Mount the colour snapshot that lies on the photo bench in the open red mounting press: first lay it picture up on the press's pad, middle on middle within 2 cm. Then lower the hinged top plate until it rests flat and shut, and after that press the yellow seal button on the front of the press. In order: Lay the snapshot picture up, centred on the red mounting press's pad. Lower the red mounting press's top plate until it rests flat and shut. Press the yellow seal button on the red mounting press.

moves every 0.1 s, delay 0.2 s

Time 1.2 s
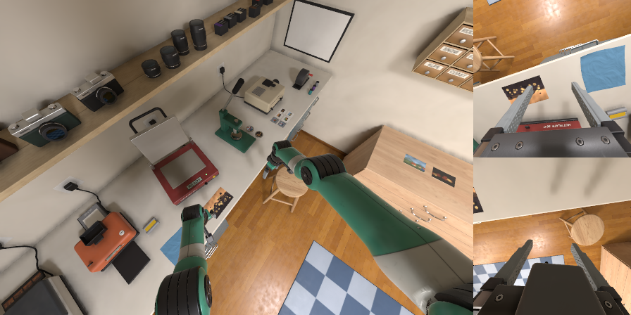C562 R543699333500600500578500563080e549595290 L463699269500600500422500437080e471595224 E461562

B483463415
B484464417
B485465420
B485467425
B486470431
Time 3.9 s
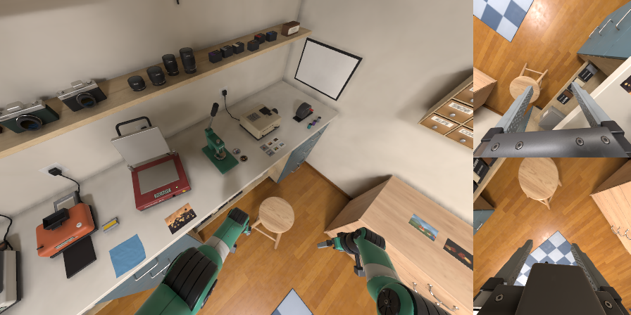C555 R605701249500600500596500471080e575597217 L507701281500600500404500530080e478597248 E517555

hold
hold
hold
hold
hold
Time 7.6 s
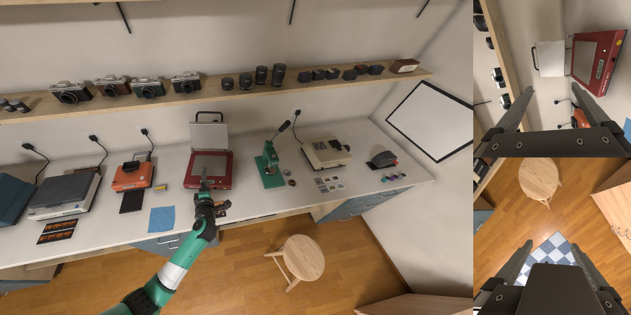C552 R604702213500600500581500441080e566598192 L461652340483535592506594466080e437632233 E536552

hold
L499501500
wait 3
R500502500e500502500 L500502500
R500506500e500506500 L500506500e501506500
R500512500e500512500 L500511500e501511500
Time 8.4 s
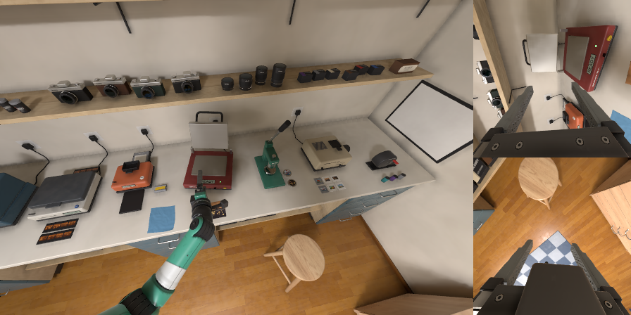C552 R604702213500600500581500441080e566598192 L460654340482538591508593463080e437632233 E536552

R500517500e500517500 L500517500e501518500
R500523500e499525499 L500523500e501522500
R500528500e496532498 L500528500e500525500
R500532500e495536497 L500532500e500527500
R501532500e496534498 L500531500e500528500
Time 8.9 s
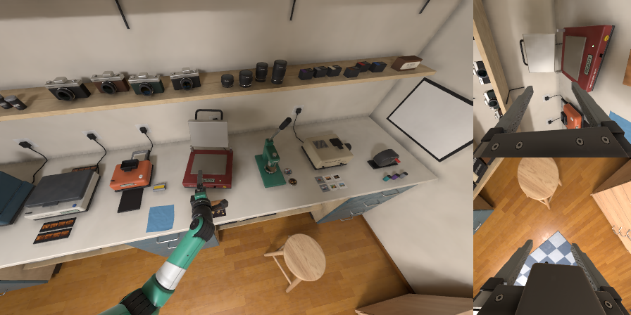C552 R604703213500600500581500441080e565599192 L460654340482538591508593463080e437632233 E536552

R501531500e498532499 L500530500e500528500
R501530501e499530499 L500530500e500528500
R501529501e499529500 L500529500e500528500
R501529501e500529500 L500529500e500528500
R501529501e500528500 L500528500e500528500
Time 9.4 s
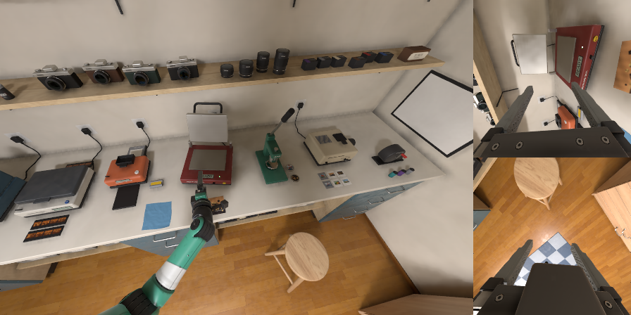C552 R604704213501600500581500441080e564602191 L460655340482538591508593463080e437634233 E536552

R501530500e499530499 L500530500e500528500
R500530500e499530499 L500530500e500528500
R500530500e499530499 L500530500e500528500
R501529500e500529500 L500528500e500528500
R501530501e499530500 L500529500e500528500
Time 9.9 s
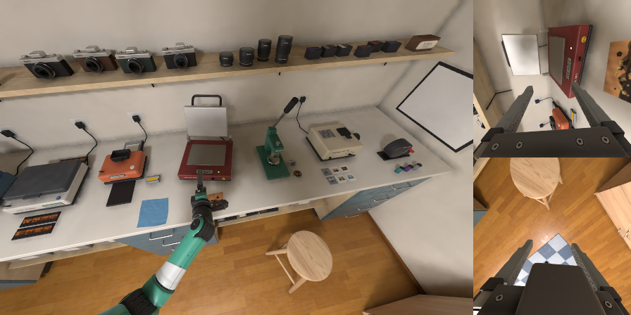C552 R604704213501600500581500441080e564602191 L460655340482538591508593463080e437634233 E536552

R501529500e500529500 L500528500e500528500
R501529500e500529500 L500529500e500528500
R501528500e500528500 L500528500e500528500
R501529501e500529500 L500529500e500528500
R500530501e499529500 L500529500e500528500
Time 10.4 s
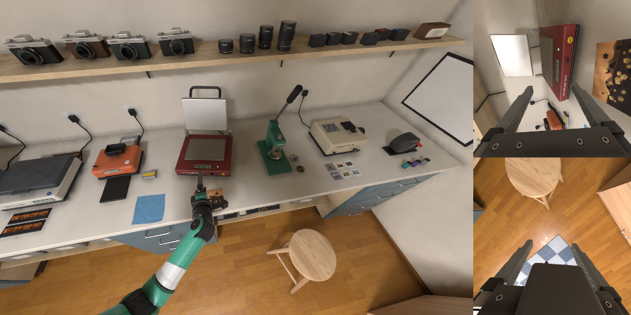C552 R604703213501600500581500441080e564601191 L460655340482538591508593463080e437632233 E536552

R500530501e499529500 L500529500e500528500
R500527500e501527501 L500527500e500528500
R501523500e505519502 L500523500e501528500
R501517500e506512503 L500517500e501522500
R500511500e504508502 L500511500e501514500
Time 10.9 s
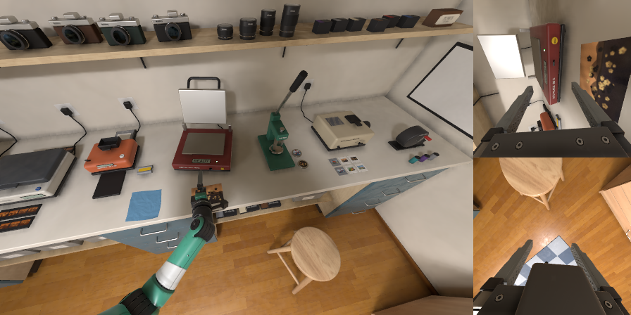C552 R604703213501600500581500441080e565601192 L460655340482538591508593463080e437633233 E536552

Re501504501
hold
hold
hold
hold
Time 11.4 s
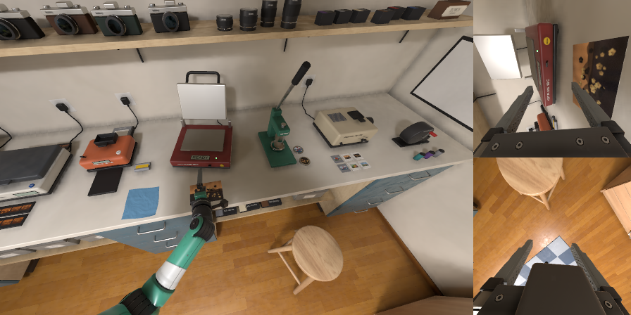C552 R604702213500600500581500441080e566598192 L460653340482538591508593463080e437632233 E536552

L500501500
L500503500
L501505500
L501507500
L501507500
L501507500
L501507500
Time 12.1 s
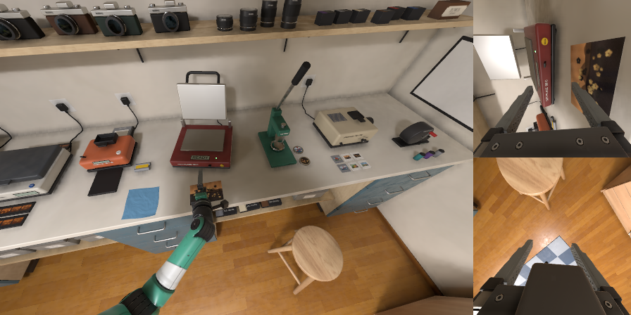C552 R604702213500600500581500441080e566598192 L460655340482538591508593463080e437632233 E536552

L501507500
L501507500500499500500
L501507500
L500500500500500500500
hold
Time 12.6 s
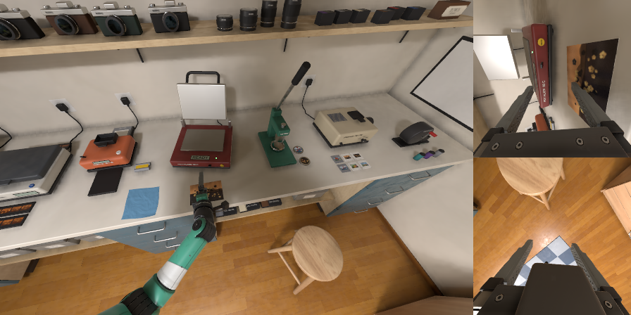C552 R604702213500600500581500441080e566598192 L460658340481537591508593464079e438632234 E536552

hold
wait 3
L500501498
L500502495
L502502487
L504502479
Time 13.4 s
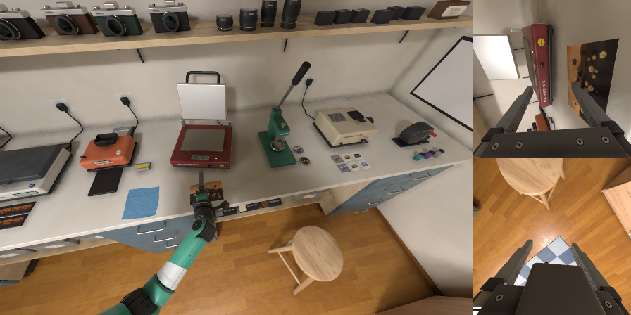C552 R604702213500600500581500441080e566598192 L460657340482537591508593464080e437632233 E536552

L506502472
L506502470
L506502470
L505501472499499500500
L504497479
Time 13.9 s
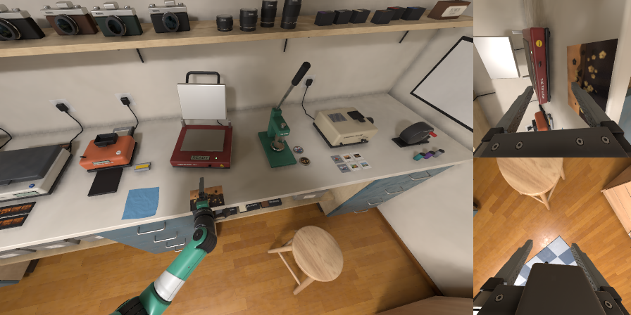C552 R604702213500600500581500441080e566598192 L462657331482537591507593464080e434633227 E536552

L502493488
L501492496
hold
hold
L500500500
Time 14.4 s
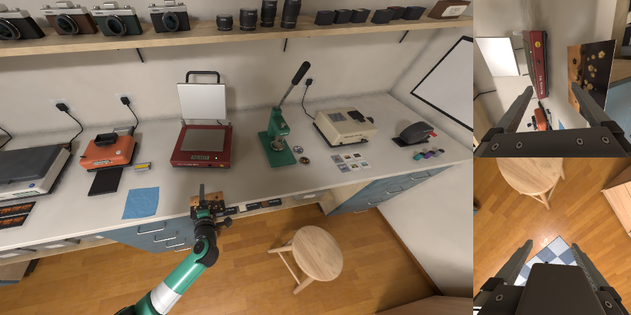C552 R604702213500600500581500441080e566598192 L463655324481538591508593463080e433634225 E536552

hold
L501501497501500500492
L504502483507501502500
L508504465513501503483
L511506452517501504500
L512508450519501504488
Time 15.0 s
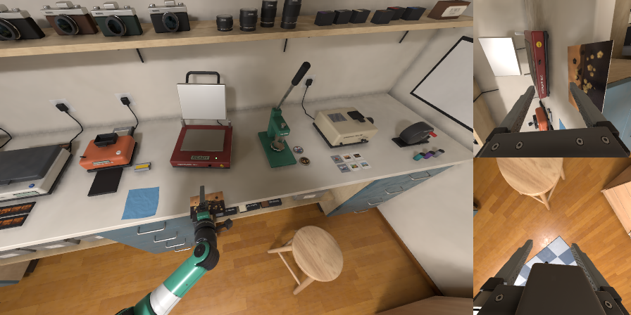C552 R604702213500600500581500441080e566598192 L465656317481529594505596471063e431634223 E536552

L510513459518501503500
L508519470517501503485
L504528484514501503500
L502532494512500502500
L500525500507500501500
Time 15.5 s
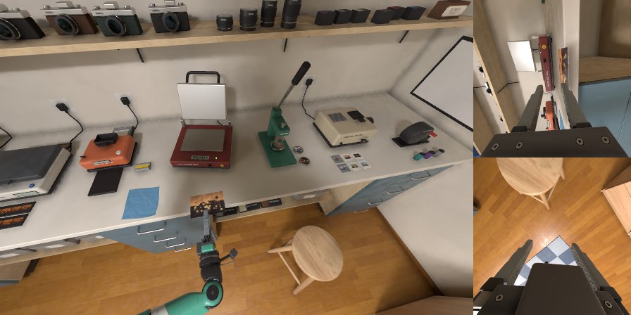C552 R604702213500600500581500441080e566598192 L468664303481504598500600496036e430634221 E536552

L500514501
hold
hold
hold
L499501506
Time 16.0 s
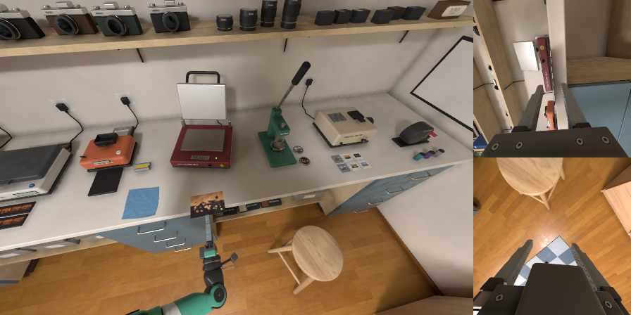C552 R604702213500600500581500441080e566598192 L468669303481500598500600500036e436634224 E536552

L497501512500500500497
L497501517
L497502516
L498501511
hold
L500500502
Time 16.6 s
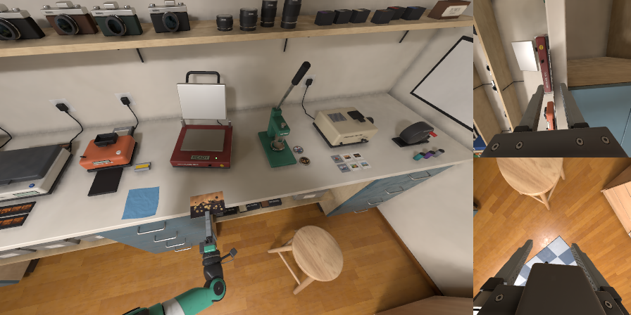C552 R604702213500600500581500441080e566598192 L467669308481500598500600500033e437633225 E536552

L500500500499500500467
hold
L500500500
hold
hold
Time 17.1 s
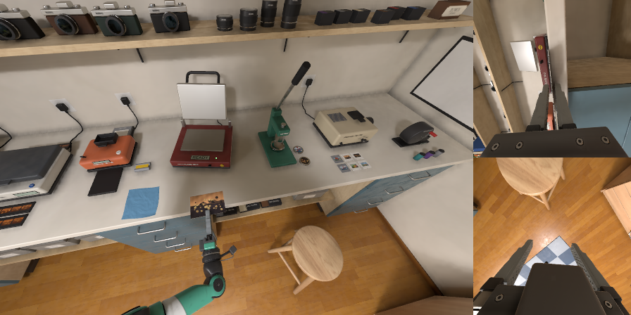C552 R604702213500600500581500441080e566598192 L467669309481501598500600499000e437633225 E536552

hold
L500486503
L500472506498501500500
L499459510494504500500
L500454512488507499500
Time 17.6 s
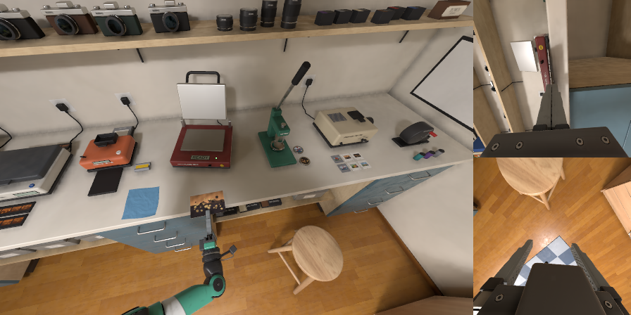C552 R604702213500600500581500441080e566598192 L467664310482502598500600498000e434634224 E536552

L500451514484510499500
L502448515482512498500
L502447515482512498500
L503449514483512498500
L503464510489509499500
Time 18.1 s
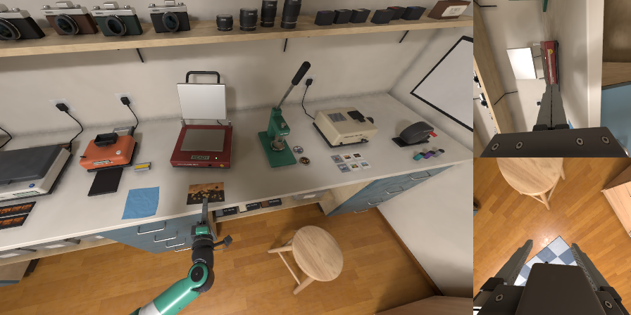C552 R604702213500600500581500441080e566598192 L467646316494524597501597476000e424634218 E536552

L503481505
hold
hold
L500499500500500500500
hold
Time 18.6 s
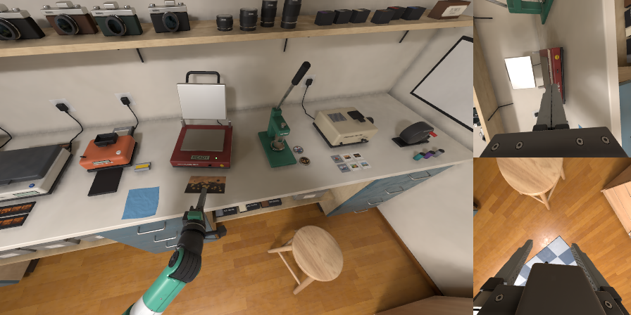C552 R604702213500600500581500441080e566598192 L468637318502534594499594467000e426634219 E536552

hold
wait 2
B504504500
B511512500
B520522500
B528530500
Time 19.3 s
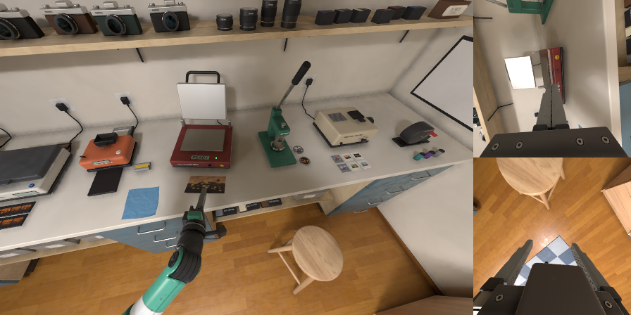C552 R604702212500600500581500441080e566598191 L468637318502534594499594466000e427634218 E536552

B535537501
B540543501
B544548501
B547551500
B548552500
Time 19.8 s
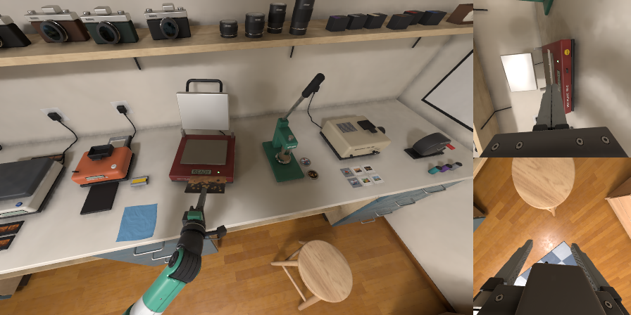C552 R604702213500600500581500441080e567598189 L468636318502534594499594466000e427634215 E536552

B548551500
B545548501
B542545501
B537540500
B531533500
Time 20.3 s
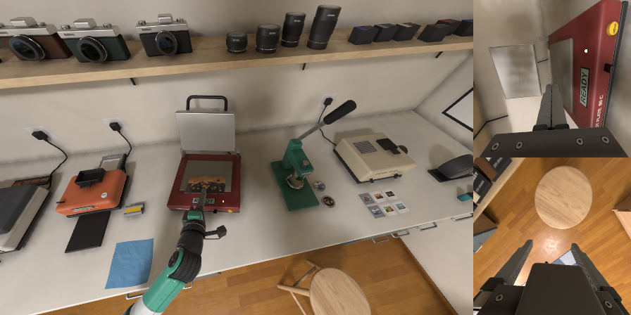C552 R604702213500600500581500441080e566598189 L468636318502534594499594466000e427634216 E536552

B523525500
B515516500
B507507500
hold
hold
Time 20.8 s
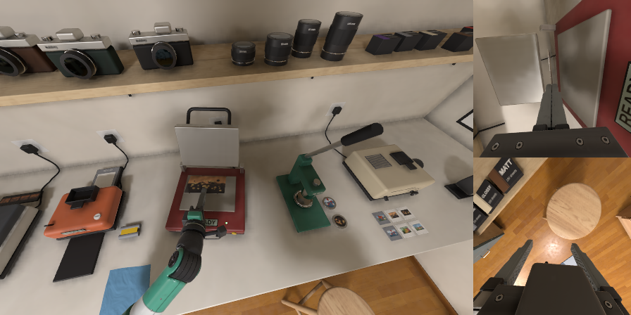C552 R604702213500600500581500441080e566598192 L468636318502534594499594466000e426634219 E536552

hold
hold
hold
hold
L503511499
L505522498500501500500
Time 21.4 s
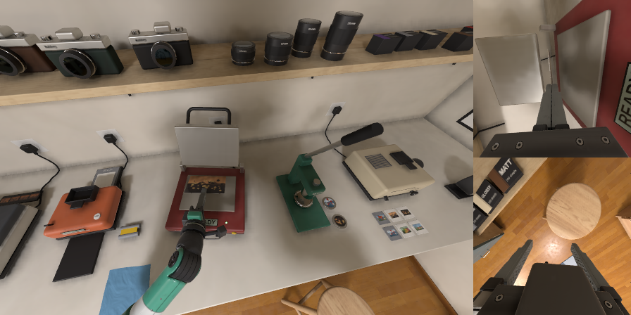C552 R604702213500600500581500441080e566598192 L468636318502534594499594466000e426634219 E536552

L505526498
L503522498499501500535
L502513499
hold
hold
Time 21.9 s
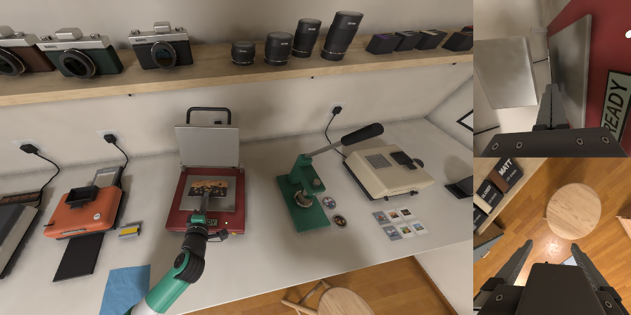C552 R604702213500600500581500441080e566598192 L469645318503534594499594466015e425634218 E536552

hold
hold
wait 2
L499500493
L499500487
L499500481
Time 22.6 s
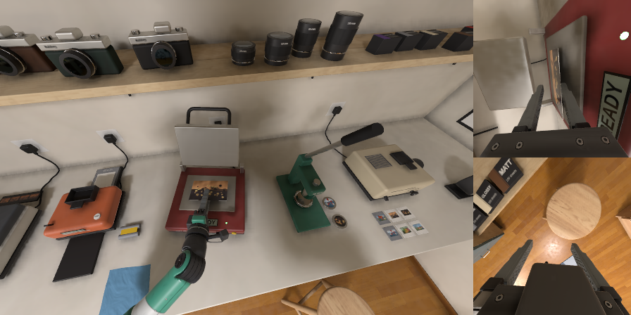C552 R604702213500600500581500441080e566598192 L469645317503534594499594466035e425634218 E536552

L500498481501500499500
L500490483
L500479487
L500464496500500500500
L500452506499499501500
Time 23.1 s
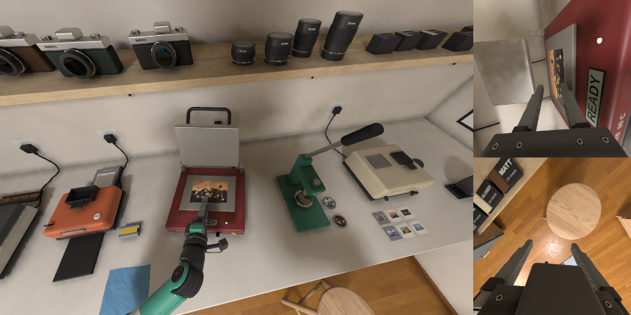C552 R604702213500600500581500441080e566598192 L469642310503534594500594466035e421633215 E536552

L501445519499498501500
L501442529499497501503
L501442535499496502500
L501441537500496502500
L501441537500496502500
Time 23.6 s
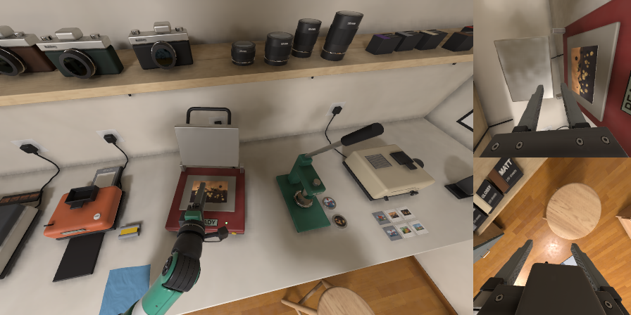C552 R604702213500600500581500441080e566598192 L469620317500535594499594465038e434633226 E536552

L501441537500496501500
L501442538499496502500
L501444538499495502500
L502450540498495502503
L503459542497495502500
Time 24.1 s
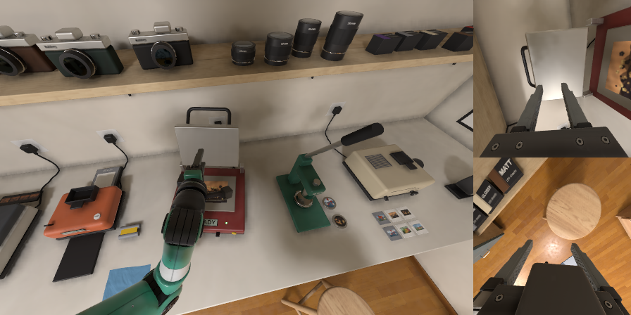C552 R604702213500600500581500441080e566598192 L470596333493536593499593464038e454623250 E536552

L503471545496495502500
L505482548495495503500
L506493551495495503500
L507500554494494503500
L507505553494494503500
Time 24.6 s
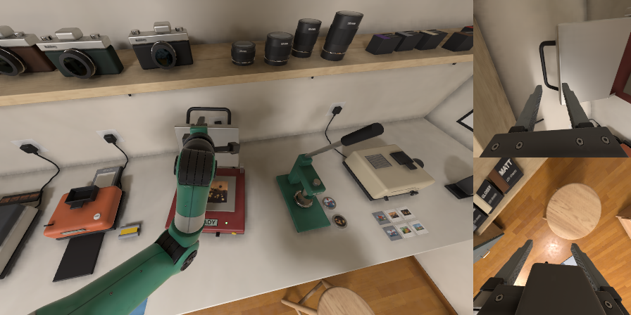C552 R604702213500600500581500441080e566598192 L472583353484542590499591458041e462606269 E536552

L506507551494495502500
L504509541496497502500
L500510531497498501500
L499508517
hold
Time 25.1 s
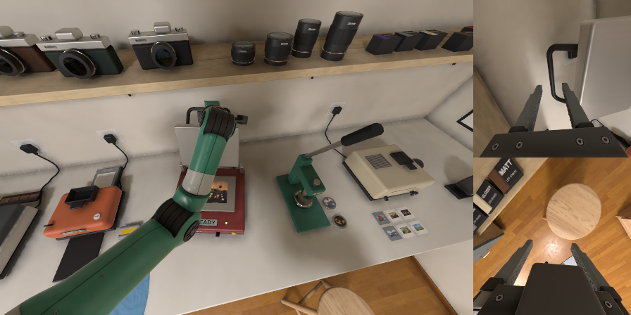C552 R604702213500600500581500441080e566598192 L473586373476548584499587450041e464592279 E536552

hold
hold
hold
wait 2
L498507511
L495513522
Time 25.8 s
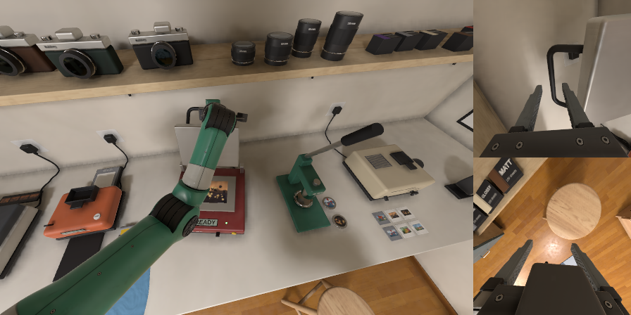C552 R604702213500600500581500441080e566598192 L473587374476548584499587450041e463591280 E536552

L492518529
L493517529501501500495
L494515523
L496510518
L497506511500500499500
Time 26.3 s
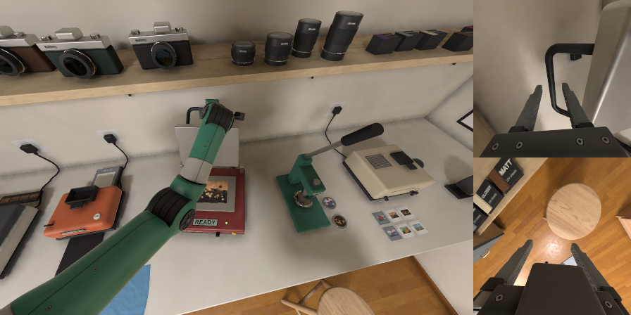C552 R604702213500600500581500441080e566598192 L471593385476548585498587450036e461587283 E536552

hold
hold
L500500500500500500464
hold
hold
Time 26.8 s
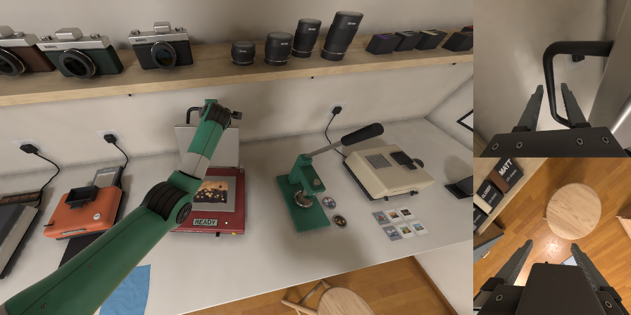C552 R604702213500600500581500441080e566598192 L470594387477548585499587450022e460585284 E536552

hold
L500500497
L500494487502500500500
L500488474503500500500
L500483459505500500500
